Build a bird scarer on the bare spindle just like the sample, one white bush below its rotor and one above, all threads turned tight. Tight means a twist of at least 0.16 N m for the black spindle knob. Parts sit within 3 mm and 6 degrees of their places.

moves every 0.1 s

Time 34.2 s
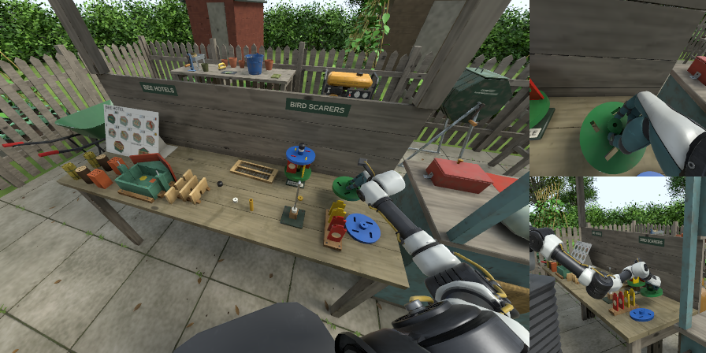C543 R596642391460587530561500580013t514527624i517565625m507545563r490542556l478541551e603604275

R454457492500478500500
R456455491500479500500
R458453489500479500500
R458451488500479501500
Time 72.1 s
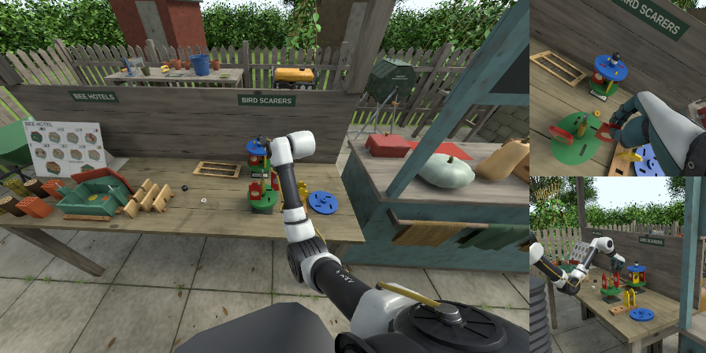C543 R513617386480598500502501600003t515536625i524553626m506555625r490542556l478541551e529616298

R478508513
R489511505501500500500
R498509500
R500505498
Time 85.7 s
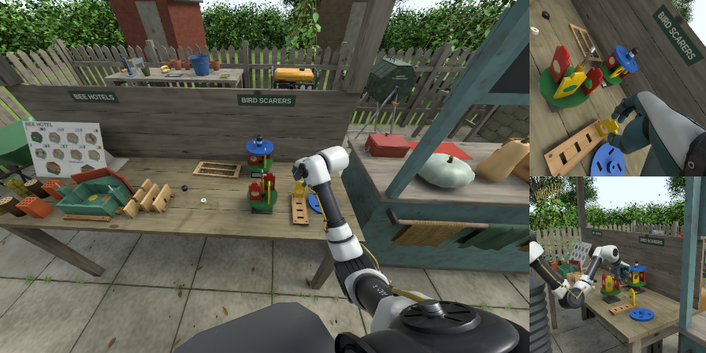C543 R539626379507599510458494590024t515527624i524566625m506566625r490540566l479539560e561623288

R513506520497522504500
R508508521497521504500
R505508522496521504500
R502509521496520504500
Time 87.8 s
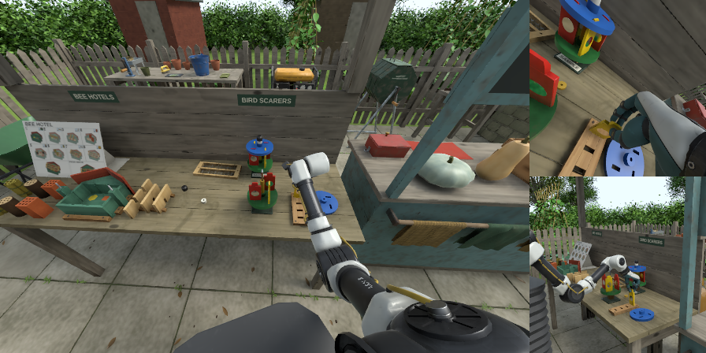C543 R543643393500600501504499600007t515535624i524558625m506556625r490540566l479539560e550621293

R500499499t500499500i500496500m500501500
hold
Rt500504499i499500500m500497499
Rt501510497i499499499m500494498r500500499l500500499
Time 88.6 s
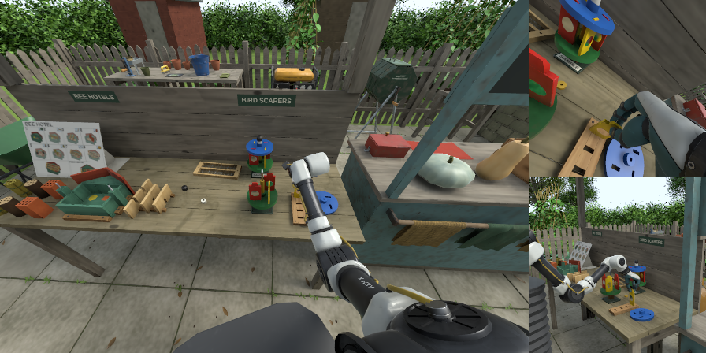C543 R543643393500600500504500600004t515537624i523556625m507555625r490540563l479539557e550621293

R498474500500499500500m499493497l500500498
R493473505500494500500r500500497l500500498
R488479511500488500500
R483487516500482500500r500501497l500501498
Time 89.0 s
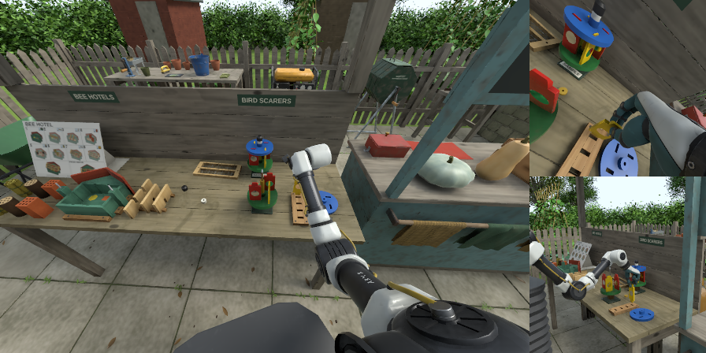C543 R541635395500600500497500600003t515537624i523556625m506555625r490540559l479540554e549618298

R481490519500479500500
R479493520500478500500
R479493519500478500500r499501499l500501498
R477492518501478500500
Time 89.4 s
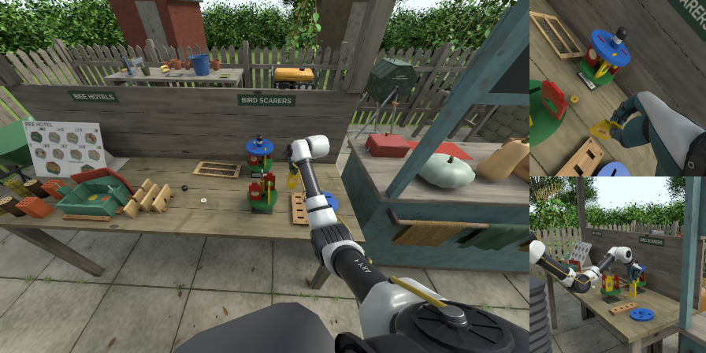C543 R534632402500600500469500595003t515537624i523556625m506555625r490541557l478541552e546611305

R475490516501477500500
R472488513501477500500t500511497r500501499
R469486510500478500500
R466483506500478500500
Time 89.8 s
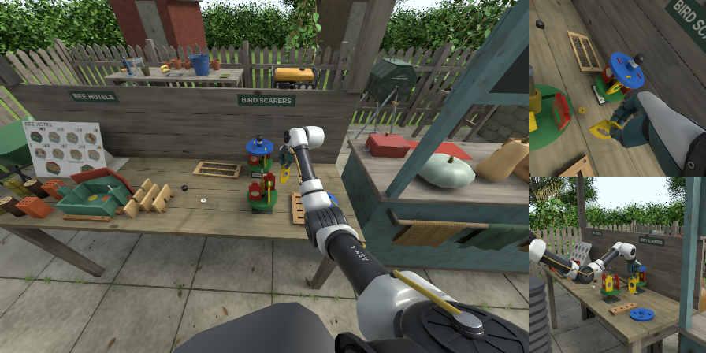C543 R524629408501600500443500582004t515537624i523556625m506555625r490542556l478541551e541602313

R462481502500478500500
R459478497501478500500
R457477493500478500500
R460478488500478500500
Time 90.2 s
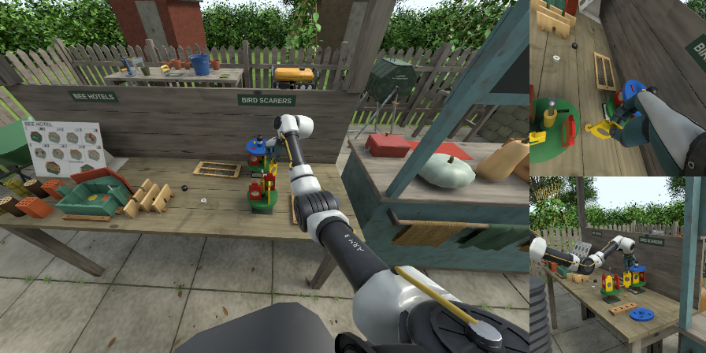C543 R509622408501600500421500562004t515537625i523556625m506555626r490542556l478541551e533592318

R465481485500478500500
R472486481500478500500
R477489479500478500500
R482493475500477500500
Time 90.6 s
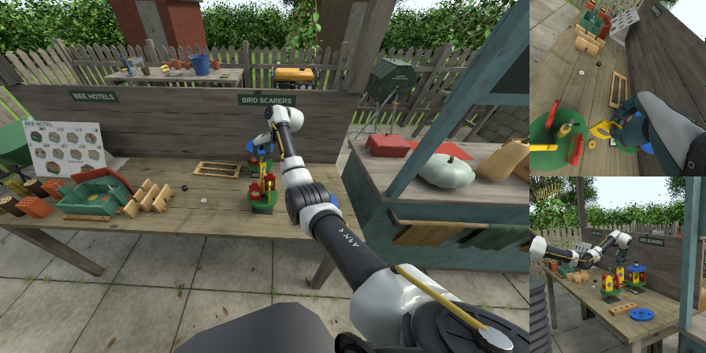C543 R498617402501600500407501537004t515537625i523556625m506555626r490542556l478541551e528588319

R485495473500478500500
R488499472500478500500
R489503474499480500500
R492509481499486500500
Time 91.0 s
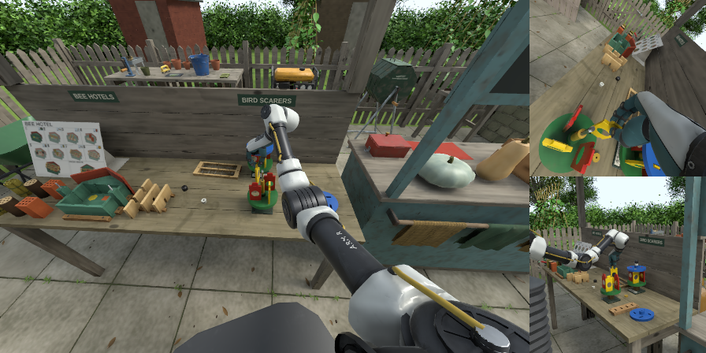C543 R493617392501600501400501509004t515537625i523556625m506555626r490542556l478541551e526590318

R495512489499492500500
R498512495500497500500
R499507498
hold
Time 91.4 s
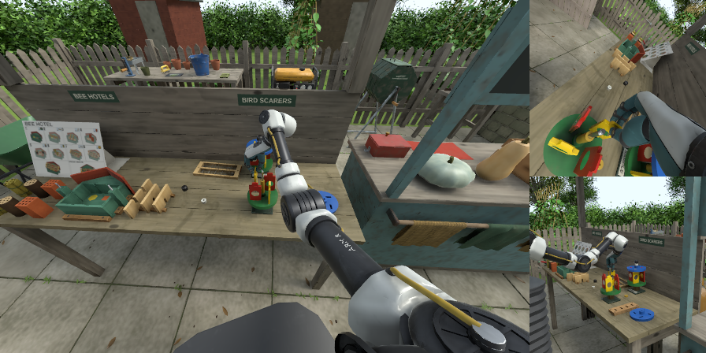C543 R492621390500600500400500501004t515537625i523556625m506555626r490542556l478541551e526592316

R500499498i500496498r500501500
hold
hold
hold
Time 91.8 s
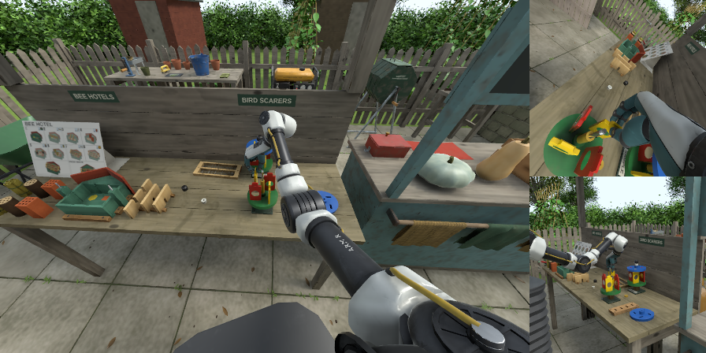C543 R492622390500600501400500501004t515537625i524556625m506555626r490543556l478541551e526592316

R499499499500496500500
R499500498500493500500
R500500498500494500500
R500501498
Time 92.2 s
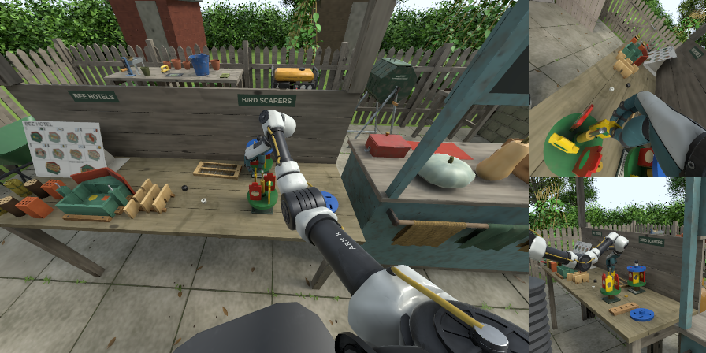C543 R492622389500600500400500495004t515537625i524556625m506555626r490543556l478541551e526590317

R500502499
R499503498
R499504498
R499503498
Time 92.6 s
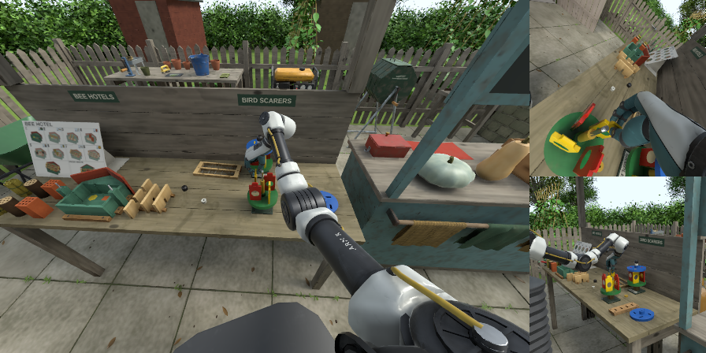C543 R492624389500600500400500495004t515537625i524556625m506555626r490543556l478541551e526591317

hold
hold
Ri499497499m499492496
hold
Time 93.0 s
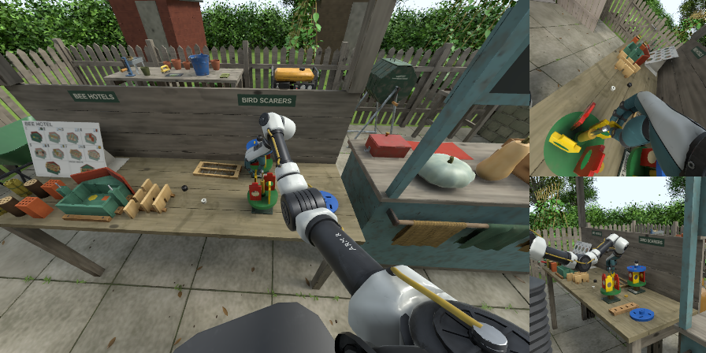C543 R492624389500600500400500495004t515537625i524556625m506555626r490543556l478541551e526591317

hold
R500504498
R500509498
R500509498
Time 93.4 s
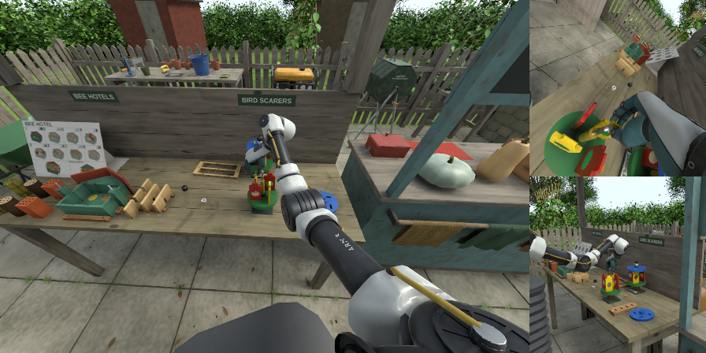C543 R492626389500600500400500495004t515537625i524557625m506555625r490543556l478541551e526592317

R499502499
hold
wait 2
Rt500505498i500498499m500496498
R500498499t500499500i500499500m500499500
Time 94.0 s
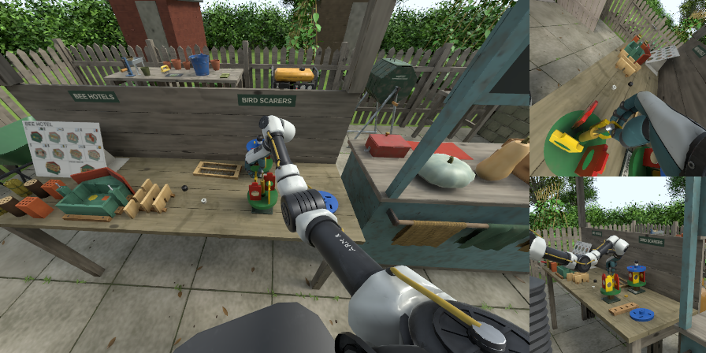C543 R492627389500600500400500495004t515537625i524557625m506555625r490543556l478541551e526592317

Rt500498500i500502500m500502500
R500496499t500496500i500505500m500505500
R500485499t500490499i500512500m500513499r500499502l500499501
R503474500500501500500t500479500i500522501m500523500r500498504l501497503
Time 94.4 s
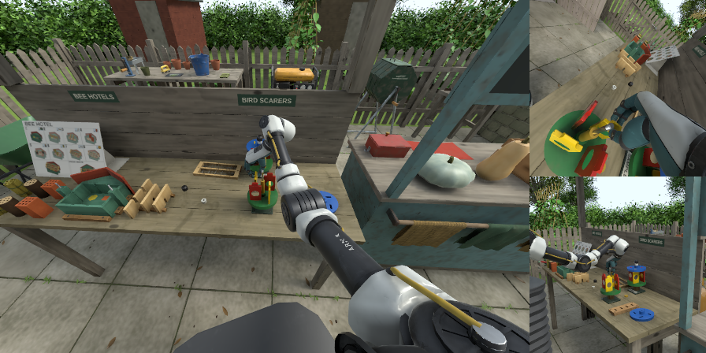C543 R492626389500600500400500495015t515532624i524562625m506561625r490543557l478541551e526591317

R517473507501507500500i500518501m500520500r500499503l501498505
R534483513500514500500r500499506
R547493518500520500500l500500502
R551499517500521500500r500499505l500500502
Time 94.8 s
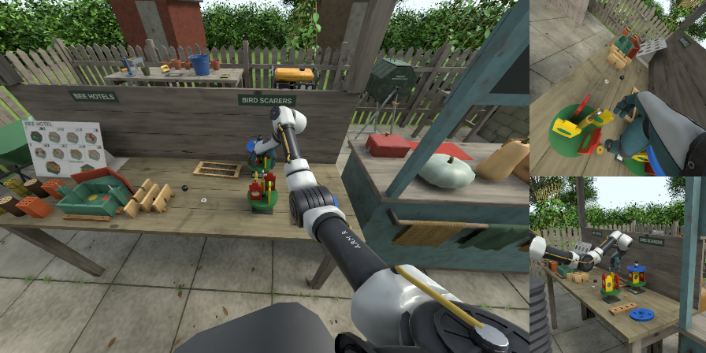C543 R503619394500600500401500510051t515514625i524580626m506580625r490541563l479539556e533590319

R552507512500522500500r500500502
R553512507500522500500r500500502l500500502
R554520499500522500500
R554524493500521500500l501500502
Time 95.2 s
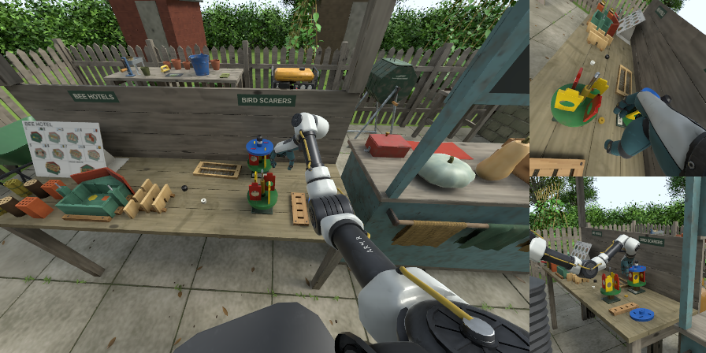C543 R523624398500600500408500538052t515513625i524580626m506580625r490540566l478539558e546597316

R553529488500521500500
R552530486500520500500
R553531485500521500500
R552529485500520500500
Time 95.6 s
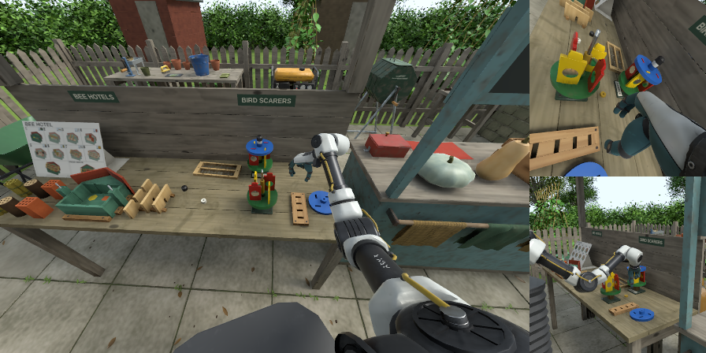C543 R543635394500600500421500562052t515513625i524580626m506580625r490540566l479539559e563608305

R553528485500521500500
R553526486500521500500
R552525487500521500500
R548524488500520500500
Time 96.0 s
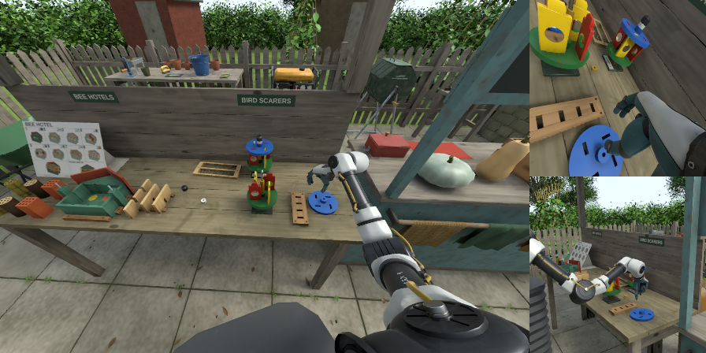C543 R563646390500600500441500581052t515513625i524580626m506580625r490540566l479539559e580612293

R534522490500514500500
R519518493500508499500
R507511497
R501506498
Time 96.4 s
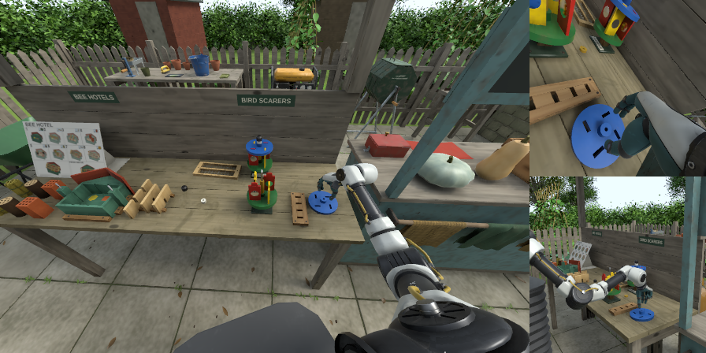C543 R573654387500600499453500588052t515513625i524580626m506580625r490540566l479539559e585612288

hold
R499500499
hold
hold
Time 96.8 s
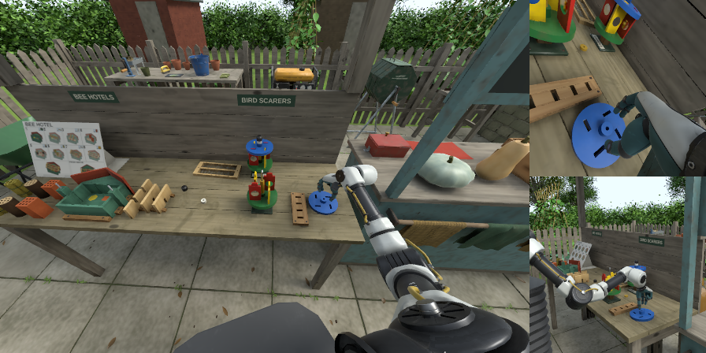C543 R573655387500600499453501588052t515513625i524580626m506580625r490540566l479539559e585612288

hold
R499508499501501500500t500505500i500495500m500495500
R499519499
R499527498t500505500i500495500m500495500
R499524499t500505500i500494500m500495500
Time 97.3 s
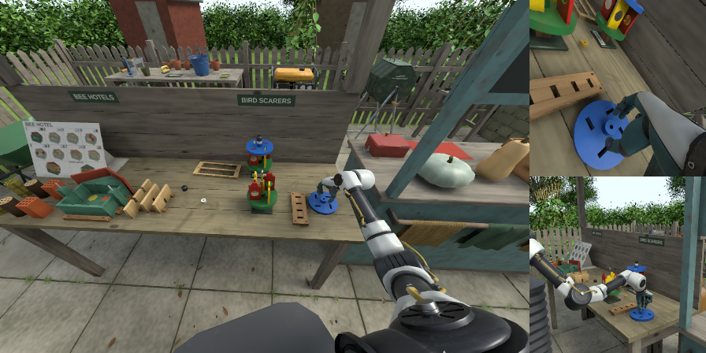C543 R573661387500600500453500588043t515518625i524575626m506576625r490540566l479539559e583614287

R499515499t500504500i500494500m500495500
Rt500504500i500494500m500495500
Rt500505500i500494500m500495500
Rt500505500i500494500m500495500
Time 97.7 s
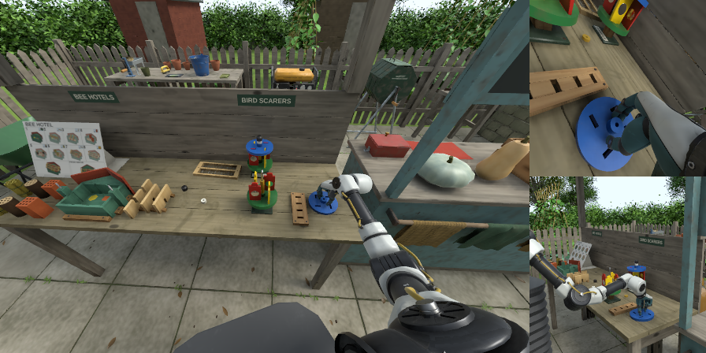C543 R573665388500600500453500588032t515521625i524568626m506569625r490540566l479539559e581615287

R499499500500500501500t500506500i500494500m500495500
Rt500506499i500499499m500495500
Rt500507499m500495500
Rt500502499i500497499m500500499
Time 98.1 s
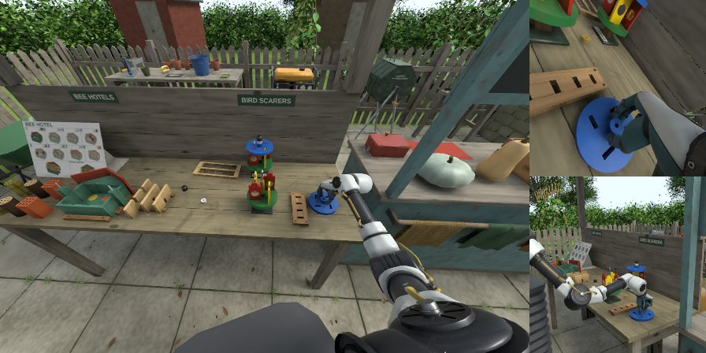C543 R573665388499600500453500588024t515526625i524566625m506565626r490540566l479539559e581615288

Rt500509498i499492499m500497498r500500499l500500499
R499500498t501517496i498488498m500493497r500500497l500500498
Rt501519495i498489497m500491497l501500497
Rt502521494i498489497m500491497r500500497
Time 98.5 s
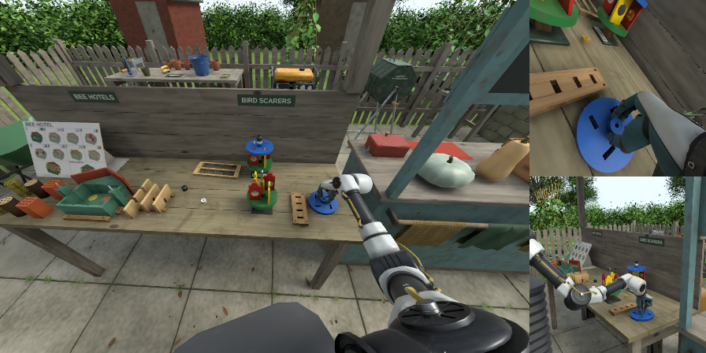C543 R573665388499600500453500588021t515527624i524563626m506564625r490540564l479539557e581615287

Rt502521493i498488496m500491496r500500497l501501497
Rr500500497
R500498499r500500497l500500498
R499495499r500500497l500500498
R498483499
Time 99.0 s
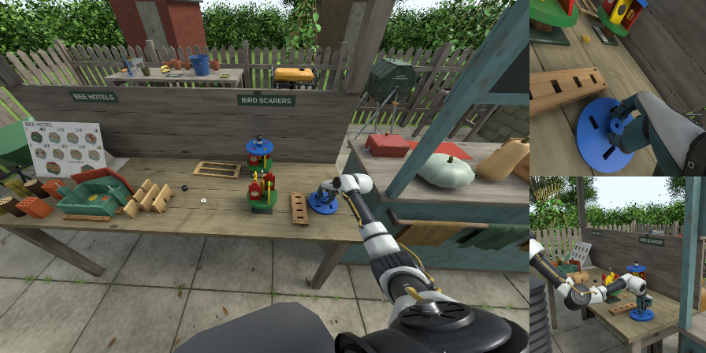C543 R573665387499600500453500588021t515527624i524563626m507564625r491540559l479540553e582615287

R494469499t502515496i499492498m499494498r500501497l500501498
R483455498t502516496m499493498
R470450497t502515496m500494498
R461447496t502517495i498490497m500492497r499501499l500501499
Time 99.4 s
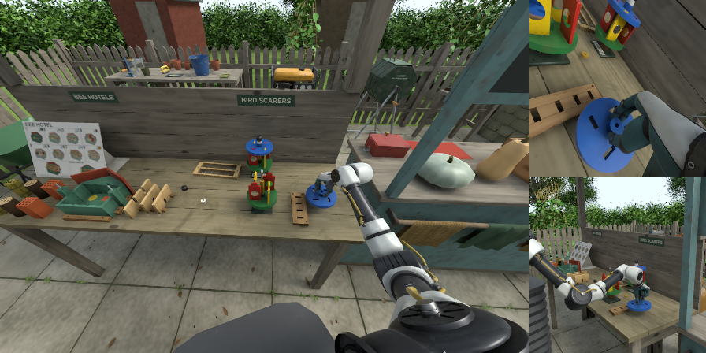C543 R565649387499600500453500588021t515527624i525564626m506564625r491541557l479540552e583614287

R458448497t502519494i498489496m500491496
R457449497500499500500t502521494i497488496m500490496r499501499
R456451497r500501499l500501500
R455451496
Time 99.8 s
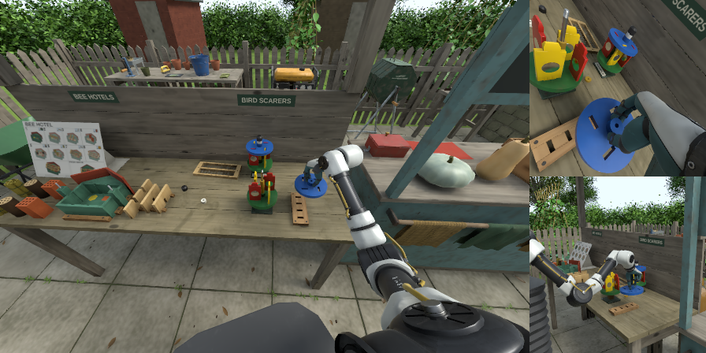C543 R550631386499600500453499588021t515527624i524563626m507564625r490542556l478542551e575615292

R454452496m499491496
R453453497500499500500
R452455497
R450457497
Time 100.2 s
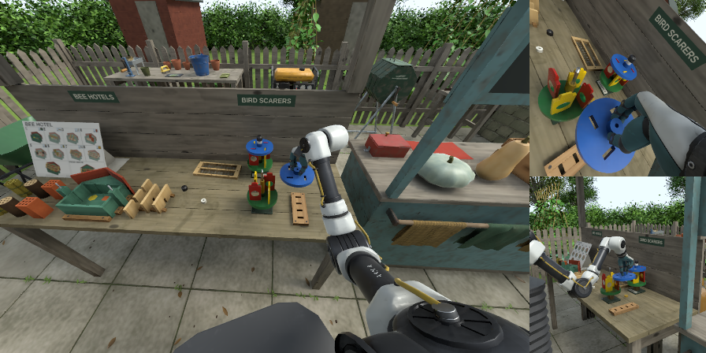C543 R532614385499600500452499588021t515527624i523563626m506564625r490543556l478542551e557614301

R449460497500499500500
R446464497
R444470496
R442481495500499500500
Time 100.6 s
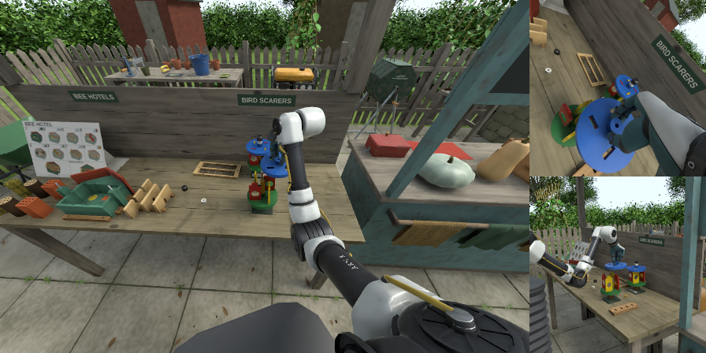C543 R512602383499600500451499587021t515527624i523563626m506564625r490543556l478542551e533609306

R446493495
R461505496
R478510497
R493511498
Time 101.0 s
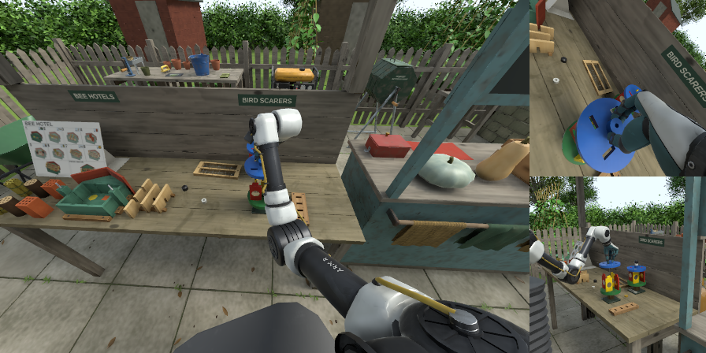C543 R499604382500600500451500587021t515527624i523563626m506564625r490543556l478542551e518607303

R498506499
hold
hold
R499498498
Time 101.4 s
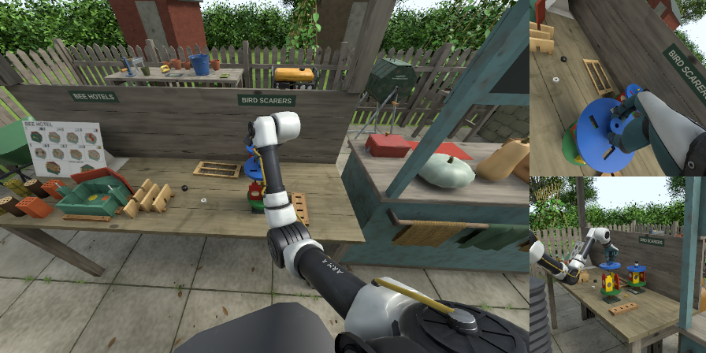C543 R499606383499600500451499587021t515527624i523563626m506564625r490543556l478542551e517608302

hold
hold
hold
R501499499499499501500
R502501498498498502500
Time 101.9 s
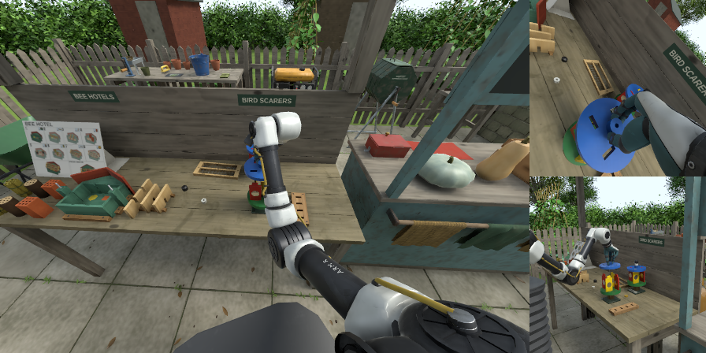C543 R499606382499600499450500587021t515527624i523563626m506564625r490543556l478542551e518608302

R502503498
R500504498
R499502499
R499501499
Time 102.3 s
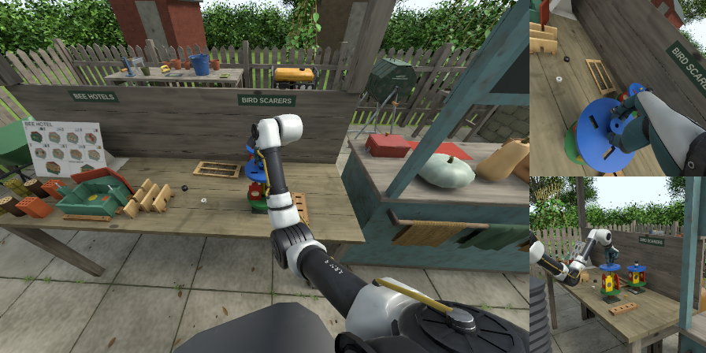C543 R499608382497600498449500586021t515527624i523563626m506564625r490543556l478542551e520609302

hold
hold
hold
R499503498500500501500
R498507498
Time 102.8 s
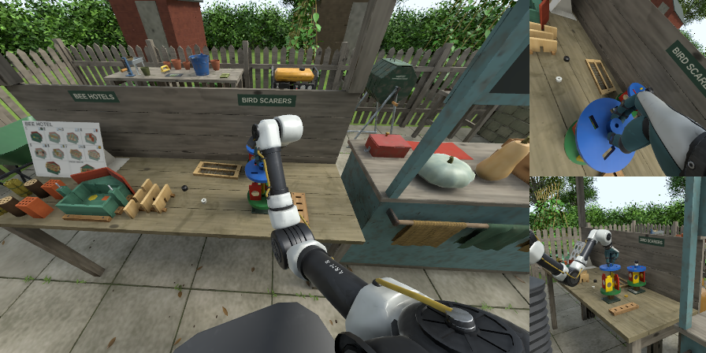C543 R499609382497600498449500586021t515527624i523563626m506564625r490543556l478542551e520609302

R498507498500500501500
R499501499
hold
Rt501521493i499489496m500492497r500501500
